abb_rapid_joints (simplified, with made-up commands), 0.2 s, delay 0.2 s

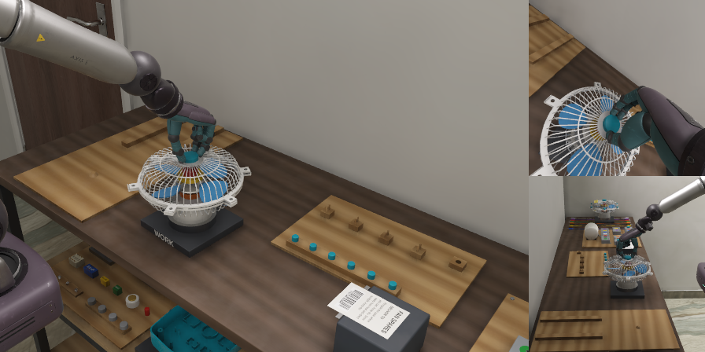R joints -6 4 -14 118 9 19 -11, 498 -39 188, 3 -1 -100, 100 -8 3, 26, tips 14 22 124, 24 63 126, 6 62 125, -11 43 56, -22 42 51. Torso joints 636. Base. Camera -213 -782 751, 68 52 -52, 63 -78 3
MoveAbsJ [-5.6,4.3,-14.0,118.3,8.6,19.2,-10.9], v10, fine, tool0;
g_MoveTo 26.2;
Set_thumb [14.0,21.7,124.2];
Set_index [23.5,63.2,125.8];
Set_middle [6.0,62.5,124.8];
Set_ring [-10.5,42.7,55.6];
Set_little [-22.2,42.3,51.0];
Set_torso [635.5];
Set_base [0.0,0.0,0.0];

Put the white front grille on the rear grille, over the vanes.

MoveAbsJ [-6.0,3.8,-14.1,119.0,7.9,19.1,-10.1], v20, fine, tool0;
g_MoveTo 11.0;
Set_thumb [15.9,43.2,118.4];
Set_index [21.8,52.4,122.5];
Set_middle [6.1,52.8,121.1];
Set_ring [-10.8,43.0,55.2];
Set_little [-21.5,41.4,51.7];
Set_base [0.0,0.1,0.0];
